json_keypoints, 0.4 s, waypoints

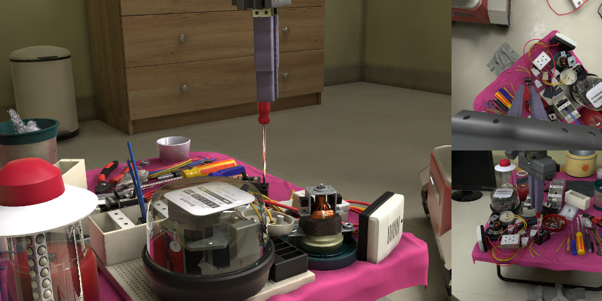R 591 391 172, -1 0 -100, 6 100 0, 15. Camera 461 1158 307, 24 -93 -27, -97 -24 -3
{"arm": {"points": [592.3, 391.2, 292.2, 590.1, 373.1, 172.3, 592.3, 408.3, 172.1]}}

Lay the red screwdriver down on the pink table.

{"arm": {"points": [594.2, 393.4, 317.7, 587.6, 380.9, 197.8, 599.2, 404.6, 197.6]}}
